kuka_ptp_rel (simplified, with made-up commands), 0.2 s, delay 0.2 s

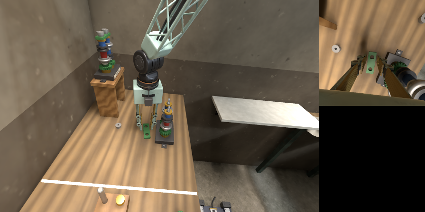R joints -19 46 101 0 33 36, 777 254 28, 0 0 -100, -30 -96 0, 42. Torso joints 143. Base. Camera 301 462 566, 68 -39 -62, -44 -89 8

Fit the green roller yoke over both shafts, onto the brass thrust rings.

PTP_REL {A1 -0.05, A2 -0.14, A3 0.31, A4 -0.20, A5 -0.51, A6 -0.27}
GRIP(18.3)
